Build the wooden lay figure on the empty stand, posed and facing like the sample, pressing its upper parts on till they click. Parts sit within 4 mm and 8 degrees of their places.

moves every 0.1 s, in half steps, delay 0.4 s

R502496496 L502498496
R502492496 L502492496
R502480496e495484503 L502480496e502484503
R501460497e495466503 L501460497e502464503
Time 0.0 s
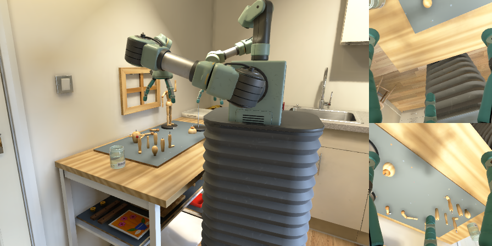C515 R538560605500600500463500407142t500418647i571541647m429541647e605478605 L472546530500600500537500593142t500582647i571459647m429459647e461496461

R501440497e496446500 L501440497e502446503
R501428497e495436499 L501428497e502436503
R502430496e496436500 L502430496e502436503
R502430496e496436500 L502432496e502436503
R502434496e495440503 L502436496e502440503
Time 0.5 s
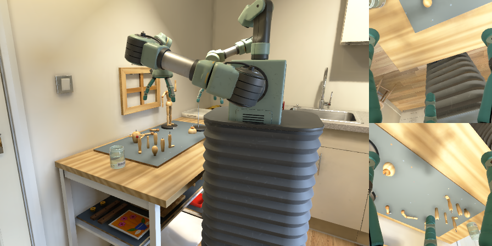C515 R538556605500600500463500407142t500418647i571541647m429541647e605474605 L472542530500600500537500593142t500582647i571459647m429459647e461492461

R502438499e495442503 L501440497e500442504
R502448499e492446507 L501448497e498450504
R501464497e492460507 L501464497e498464504
R502480496e492476507
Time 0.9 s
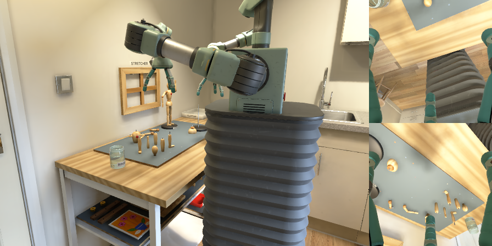C515 R538546605500600500463500407142t500418647i571541647m429541647e605464604 L472532530500600500537500593142t500582647i571459647m429459647e461482461

hold
hold
hold
hold
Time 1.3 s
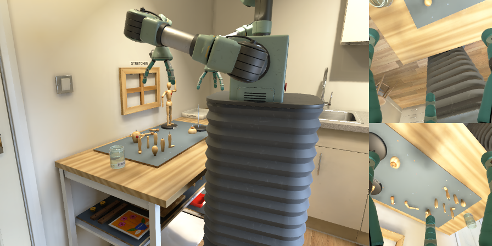C515 R538538606500600500463500407142t500418647i571541647m429541647e605457605 L472524530500600500537500593142t500582647i571459647m429459647e461475461

B499499504
B497498513
B495496525
B493494537
B490492548
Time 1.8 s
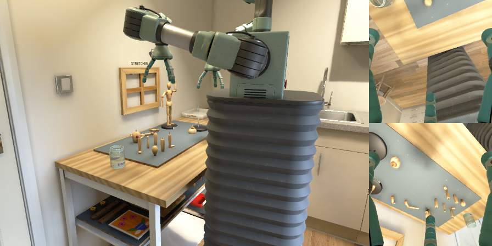C515 R538538605500600500463500407142t500418647i571541647m429541647e605456605 L472524530500600500537500593142t500582647i571459647m429459647e461475461

B488491557
B486489565
B485488572
B484487578
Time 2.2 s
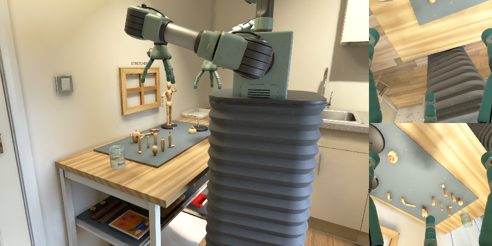C515 R530538603500600500470500404142t500418647i571541647m429541647e595456609 L471524522500600500529500596142t500582647i571459647m429459647e466475451

B484487581
B484486582
B484486581
B484487578
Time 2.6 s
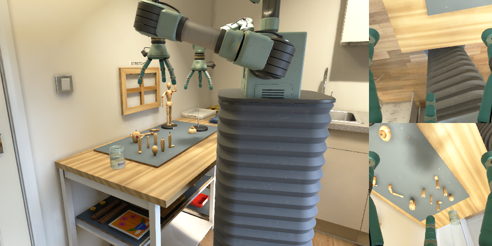C515 R514538595500600500489500401142t500418647i571541647m429541647e575456614 L471524504500600500510500599142t500582647i571459647m429459647e481475433

B485488574
B486489567
B488490559
B490492550
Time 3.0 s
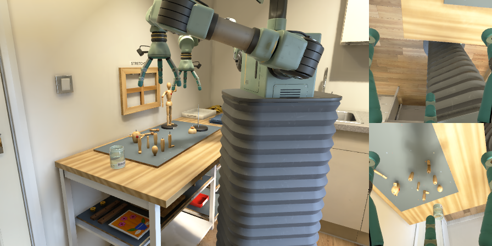C515 R497538583500600500510500401142t500418647i571541647m429541647e557456614 L474524486500600500490500599142t500582647i571459647m429459647e496475419

B492493540
B494495528
B497498516
hold
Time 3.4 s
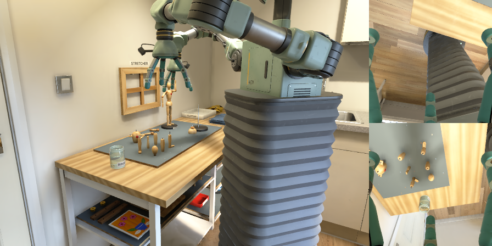C515 R484538568500600500531500405142t500418647i571541647m429541647e533456610 L482524467500600500469500595142t500582647i571459647m429459647e519475407

hold
hold
hold
hold
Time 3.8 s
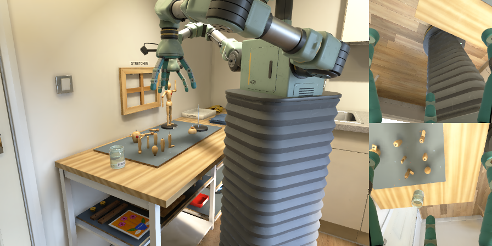C515 R479538562500600500538500408142t500418647i571541647m429541647e527456608 L485524462500600500462500592142t500582647i571459647m429459647e525475404

Rt500504500i497498500m503498500
Rt500507501i491495502m509495502
Rt500525506i476486506m524486506
Rt500526506i477486505m523486505 L502498496
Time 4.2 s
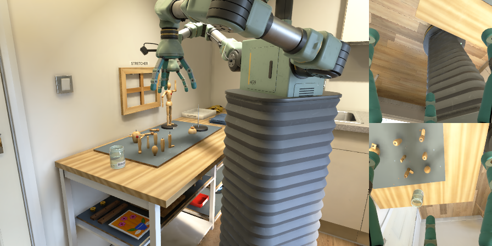C515 R479538562500600500538500407142t500418647i571541647m429541647e528456608 L485524461500600500462500592142t500582647i571459647m429459647e525475404

Rt500522503i479488502m521488502
Rt500512500i486492499m514492499
Rt500508498i490495498m510495498
Rt500509497i491495497m509495497
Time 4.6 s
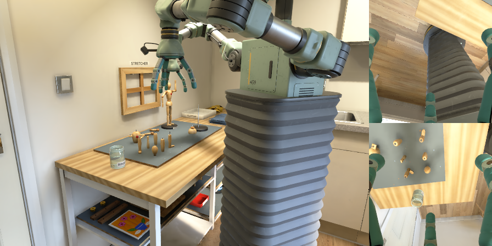C515 R480538562500600500538500407113t500435651i556532651m444532651e528456608 L485524462500600500462500592142t500582647i571459647m429459647e525475404

Rt500512496i492496497m508496497
Rt500511496i493496497m507496497
hold
hold
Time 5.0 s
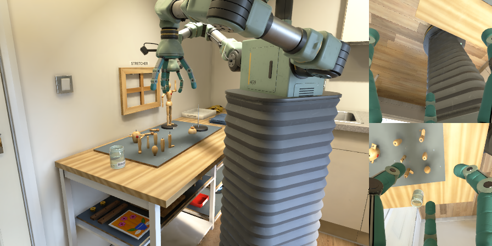C515 R480538562500600500538500407072t500454651i537522650m463522650e528456608 L485524461500600500462500592142t500582647i571459647m429459647e525475404

hold
hold
hold
R506494499
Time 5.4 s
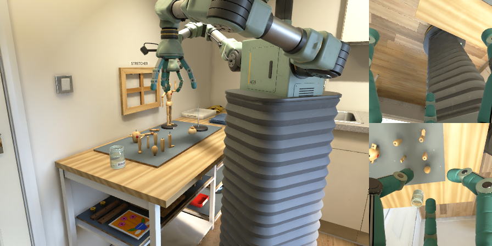C515 R480538562500600500538500407052t500466647i529517647m471517647e528456608 L485524461500600500462500592142t500582647i571459647m429459647e525475404

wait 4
R504512502500502500500t500503499i496498499m504498499 L503498477500496500500
R503532505500504500500t500511497i487492495m513492495 L501498455500490500500
R503564512500508500500t500505499i494496498m506496498 L499498417500480500500
R500588516500512500500t500511497i486492495m514492495 L497496387500474500500
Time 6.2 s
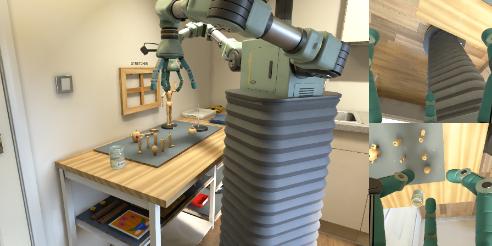C515 R480538562500600500538500407052t500466647i529517647m471517647e528456608 L485524461500600500462500592142t500582647i571459647m429459647e525475404

R499608522501514502500t500496502i506504503m494503503 L497496364500468500500
R498620524501516502500 L499498351500466500500
R498626527501518502500t500493502i509505503 L503498346500464500500
R499630529500518500500 L509498345498462501500
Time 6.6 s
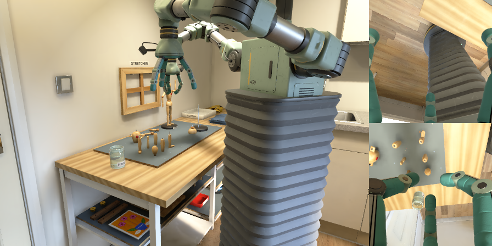C515 R480546563501600500535499406031t500474645i519511644m481511644e526460610 L484524452500600500455500589142t500582647i571459647m429459647e528475397

R499630529500518500500 L518496347498462501500e564508417
R499630529500518500500m499501500 L525496347498464501500e568512419
R500624523501516502500 L532498348500464500500
R501614521501512502500 L539498348500464500500
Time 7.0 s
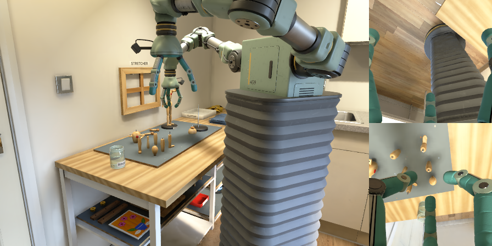C515 R478565567500600500527500404044t500469647i526515647m474515647e521472613 L484524429500600500439500579142t500582647i571459647m429459647e537475383

R502594515501508502500 L547498350500464500500
R503570510 L554498353500464500500
R505542504 L562498355500464500500
R505520501 L569498358500462500500
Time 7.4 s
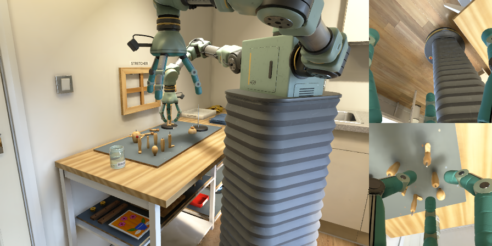C515 R478584571501600500518500402045t500469647i526515647m473515647e517487615 L489524407500600500425500566142t500582647i571459647m429459647e549477371

L573496362498462501500
L580498365497464499500
L585498369497464499500
L592498374499464498500
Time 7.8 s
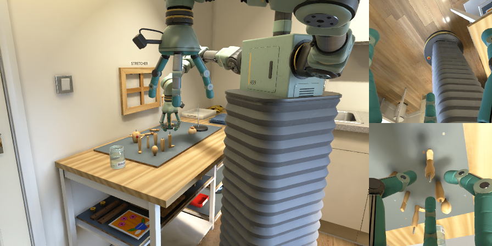C515 R478593572500600500516500401046t500469647i526515647m473515647e516493615 L496524387500600500415500553142t500582647i571459647m429459647e559477363

L598498380500464500500
L603496384500464500500
L606498389500464500500
L603498396500466500500
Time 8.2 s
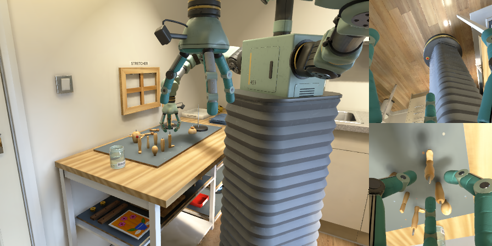C515 R478594572500600500516500401046t500469647i526515647m473516647e516494615 L509524365500600500406500533142t500582647i571459647m429459647e578479354

L588498414500472500500
L568498435499478498500
L543498460499486498500
hold
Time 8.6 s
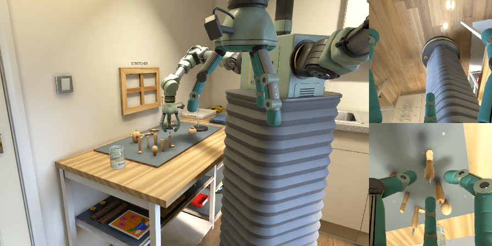C515 R478594572500600500517500401046t500469647i526515647m473516647e516494615 L525524348500600500401500515142t500582647i571459647m429459647e594481350

hold
hold
hold
hold
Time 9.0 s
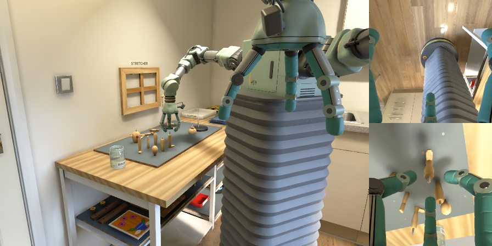C515 R478594572500600500517500401046t500469647i526515647m473516647e516494615 L534524339500600500400500505142t500582647i571459647m429459647e601482349

hold
hold
R502496503 L505496501
hold
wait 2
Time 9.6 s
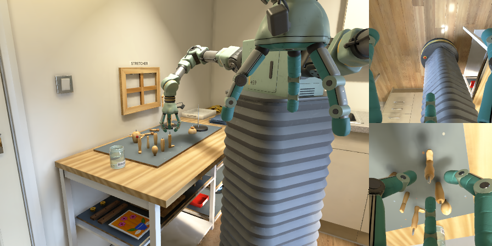C515 R478594572500600500517500401046t500469647i526515647m473516647e516494615 L534524339501600500400501504142t500582647i571459647m429459647e602482349

L503496501
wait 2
R501508502t500505500i496497500m505497500
R499520503
R499536503t500505500i496498500m505497500
R501546502t500505500i495498500m505497500
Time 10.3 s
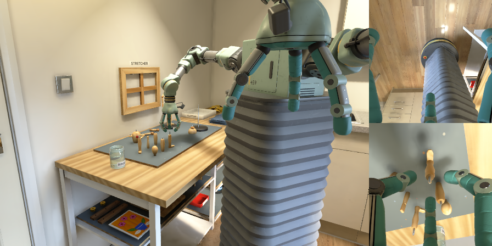C515 R478594572500600500516500401046t500469647i526515647m473516647e516494615 L534524339501600500400501505142t500582647i571459647m429459647e602482349

R501544502t500505500i495498500m505497500
R503536501t500505500i496497500m505497500
R503522501t500505500i496497500m505497500
Rt500505500i496497500m505497500
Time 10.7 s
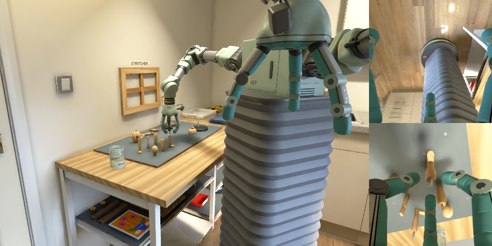C515 R477598572500600500517500401033t500475647i522513647m479512647e513495613 L534523339501600500400501505142t500582647i571459647m429459647e602482349

Rt500505500i495498500m505497499
Rt500505500i495498500m506497499
Rt500505500i495497500m503498500
Rt500501499i497498498m503498498
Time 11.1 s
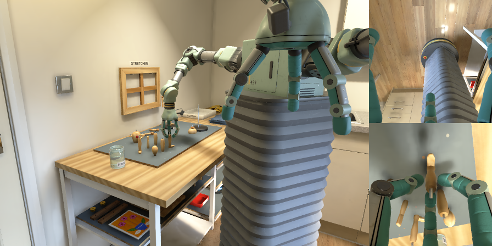C515 R477603572500600500516500401022t500481647i517510647m484509647e510495611 L534524339501600500400501505142t500582647i571459647m429459647e602482349

Rt500504497i493495495m508496495
R503494501t500507496i489493493m512493493
R503478501t500509496
R504458502t500508496i489495494
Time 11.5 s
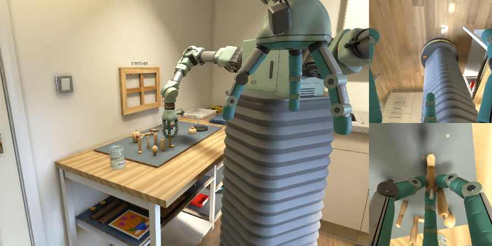C515 R477604572500600500517500401015t500485647i514508648m486508648e510495611 L534523339501600500400501505142t500582647i571459647m429459647e602482349

R506448510500502500500e547512532
R512446521500506500500e578552549
R516452518500508500500m511495494e596598552
R518456522500510500500e601624547
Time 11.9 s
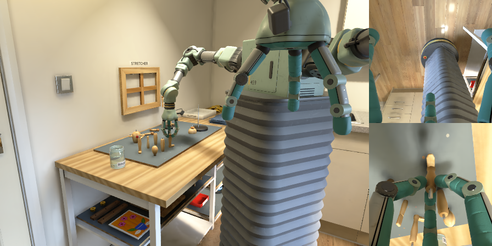C515 R477602572500600500517500401014t500485646i514507646m488507646e510495611 L534524339501600500400501505142t500582647i571459647m429459647e602482349

R523458530500514500500
R540458558500522500500e616622526
R558458584500534500500e629602520
R572458608500544500500
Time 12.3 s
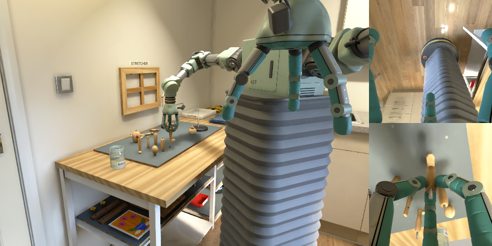C515 R478595574500600500514500401014t500486646i514507646m488507646e521501618 L534523339501600500400501505142t500582647i571459647m429459647e602482349

R579456620502550499500
R581456626502550499500
R579456627502552499500
R578456626502550499500
